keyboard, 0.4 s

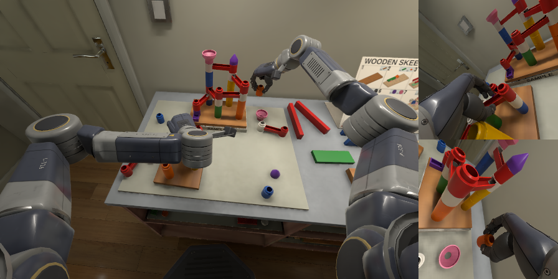R 223 443 632, 12 98 13, -75 0 67, 23, tips 15 29 124, 23 66 125, 6 68 125, -10 43 56, -22 42 51. L -81 451 381, -15 94 32, 33 35 -88, 19, tips 15 -31 124, 23 -63 125, 6 -66 125, -10 -43 56, -22 -42 51. Base. Camera 1397, 0 78 62, 100 0 0

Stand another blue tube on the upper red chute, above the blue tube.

R> a7 r93 s7 x14 L> a20 r26 w25 k2 e5 l1 z25 thumb 0 12 0 index 0 -9 0 middle 0 -9 0 ring 0 2 6 little 0 2 5
